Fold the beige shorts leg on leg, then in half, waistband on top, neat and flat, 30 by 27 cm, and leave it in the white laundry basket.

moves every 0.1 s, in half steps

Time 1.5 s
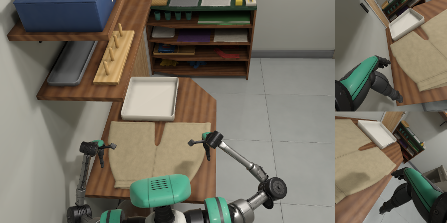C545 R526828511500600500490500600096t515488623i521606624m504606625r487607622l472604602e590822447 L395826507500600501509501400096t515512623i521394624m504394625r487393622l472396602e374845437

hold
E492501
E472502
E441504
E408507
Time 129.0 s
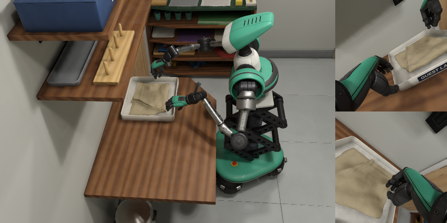C545 R457850686494600501401494511006t512532621i524554626m503553625r487552622l472555609e540833742 L484856616467593518593536488049t515485625i521421626m504421625r487420622l472418610e572857545

R518490512497500505500t502487502i499516501m500517500r500521501l500520500 L498494494t500516500i500485500m500484500r500484500l500487497
R521488515498500507500t502484501i499517499m501516500r500519500l500516501 L500490492t500518500i500483500m500482500r500485500l500486495
R525486518498500507500t501482501i499519499m501517500r500519500l500520500 L497488490t500517499i500486500m500482500r500483500l500486494
R528486521498500507500t501482500i498521498m501518500r500514500l500520499 L497488488498498499500t500512498i500491499r500488500
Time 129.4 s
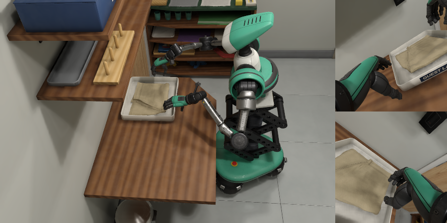C545 R462848689489599499401489511051t514513624i523581627m504576625r487580622l472582610e544834746 L483854614467593517593536488095t515508624i521399626m504398626r487398622l472399604e572856544

R531486523498500507500t501484501i498519499m500521500r500519500l501519496 L497488488i500494498r500492500
R531486525498500507500t501483501i498518499m500523500r500517499l501515494 L497488488l500498499
R534486526496498507500t501484500i499515498m500520500r500520499l500512494 L496486486i500497499
R536486526496498507500t500488499i500510498m500513500 L496486486499500498500
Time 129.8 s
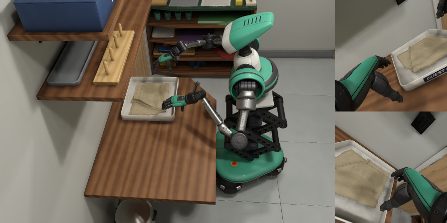C545 R468845694483599497402484511096t515492624i521603625m504603626r487602622l472601603e550835753 L483852612467593516593535488096t515512623i521394624m504394626r487393622l472396602e571855543

R536486528498500507500l500503499 L496486486498498499500
R538486527498500507500 L494486485498498499500
R539488529498500507500t500499500l501500500 L494484485
R539490529498498507500l500501499e546488540 L496484485499500498500
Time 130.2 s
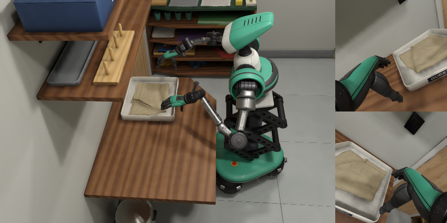C545 R476842700478597495403478511096t515488623i521606624m504606626r487606622l473603603e558835761 L482849609468594515593534488096t515512623i521394624m504394626r487393622l472396602e570853542

R537490530498500507500 L496484485498498499500
R537490530498500507500 L496486486
R537492530499500504500 L496486486
R535492530499498504500 L496486486499500498500
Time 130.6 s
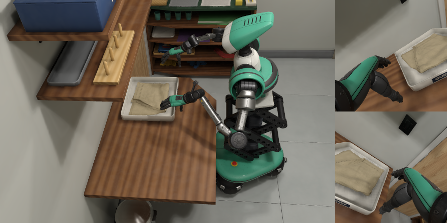C545 R483841706474596494404474511096t515488623i521606624m504606626r487606622l473601604e568832768 L481846606469594514594533489096t515512623i521394624m504394626r487393622l472396602e569852541

R534492528499500504500 L496488486
R531494525499500504500 L497488488498498499500
R529494523499500504500 L497488488
R526494522499500504500 L497488490
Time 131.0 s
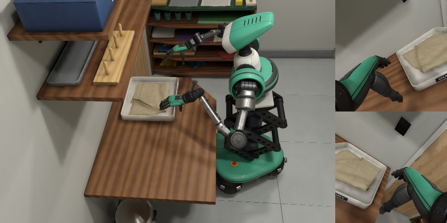C545 R489839710470595494405471510096t515488623i521606624m504606626r487606622l473601604e578828774 L480844604470594513594532489096t515512623i521394624m504394626r487393622l472396602e568850540

R524496521 L496490491
R521498517499500502500 L498492492499500498500
R514498513 L498494494
hold
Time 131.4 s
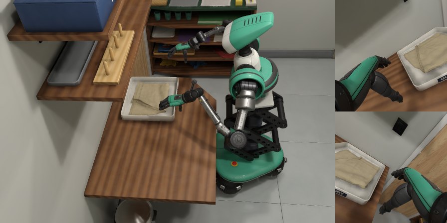C545 R493839714469595493405469511096t515488623i521606624m504606626r487606622l473601604e585823777 L480842602470595512594531489096t515512623i521394624m504394626r487393622l472396602e567849540

hold
R500500500
L500500500
hold
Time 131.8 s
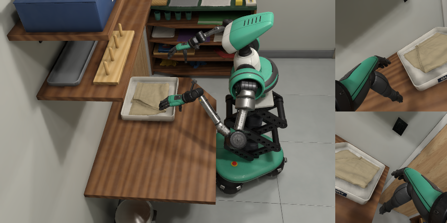C545 R493839714469595493405470511096t515488623i521606624m504606626r487606622l473601604e586823777 L480843602470595512594531489096t515512623i521394624m504394626r487393622l472396602e567849540

hold
hold
hold
hold
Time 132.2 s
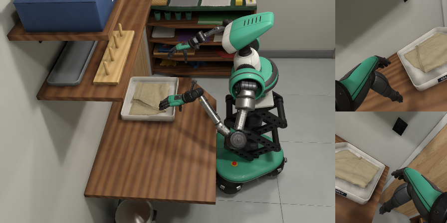C545 R493839714469595493405470511096t515488623i521606624m504606626r487606622l473601604e586823777 L480843602470595512594531489096t515512623i521394624m504394626r487393622l472396602e567849540

done
